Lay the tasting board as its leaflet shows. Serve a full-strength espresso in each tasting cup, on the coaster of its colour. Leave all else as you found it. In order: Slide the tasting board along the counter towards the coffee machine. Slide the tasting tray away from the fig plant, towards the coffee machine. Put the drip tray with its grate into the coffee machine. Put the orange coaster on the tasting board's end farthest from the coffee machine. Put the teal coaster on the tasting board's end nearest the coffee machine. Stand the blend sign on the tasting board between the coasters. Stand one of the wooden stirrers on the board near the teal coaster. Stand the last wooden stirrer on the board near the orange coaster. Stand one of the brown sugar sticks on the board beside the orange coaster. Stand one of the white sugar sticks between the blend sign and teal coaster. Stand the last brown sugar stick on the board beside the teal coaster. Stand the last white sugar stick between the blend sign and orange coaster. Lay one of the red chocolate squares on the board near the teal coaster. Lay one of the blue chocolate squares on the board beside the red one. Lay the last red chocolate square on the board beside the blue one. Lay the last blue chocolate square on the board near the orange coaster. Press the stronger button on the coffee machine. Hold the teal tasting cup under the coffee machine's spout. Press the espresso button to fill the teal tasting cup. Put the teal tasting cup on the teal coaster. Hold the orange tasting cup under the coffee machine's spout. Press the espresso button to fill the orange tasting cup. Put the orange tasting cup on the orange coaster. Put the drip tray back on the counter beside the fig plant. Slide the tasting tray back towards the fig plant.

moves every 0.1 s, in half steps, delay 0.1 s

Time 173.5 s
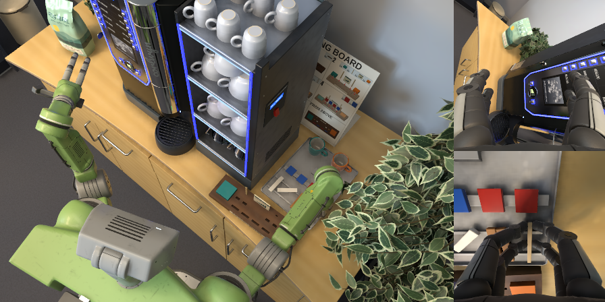C563 R575867379500600500575500434007t518490647i518512647m482511647r482489647e526813320 L378762448492544589546422543126t518574647i518426647m482426647r482574647e390810377

Rt500516492i500477488m500479488r500521488
R504498492501502502500t500517491i500476487m500477487r500522487
R501484491503502501500i500477488m500478488r500521488
R488470492507500497500t500516492r500521489
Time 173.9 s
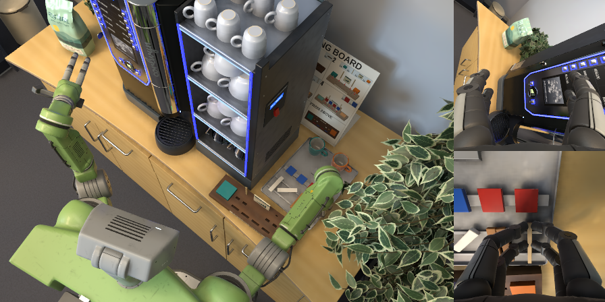C563 R574867379500600500575500434002t518492646i518510646m482509646r482491645e526813319 L379763448492544589546422543126t518574647i518426647m482426647r482574647e390810377

R467460493516498492500
R443458491524498489500
R430454490529498487500
R429456488531498486500
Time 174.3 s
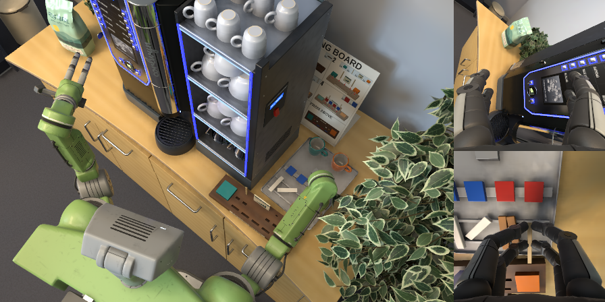C563 R565857378508598517576505435002t518492646i518510646m482509646r482491645e515817308 L379762448492544589546422543126t518574647i518426647m482426647r482574647e390810377

R434464489533500485500
R445470491533500485500
R457478493534502487500
R467488493536504488500
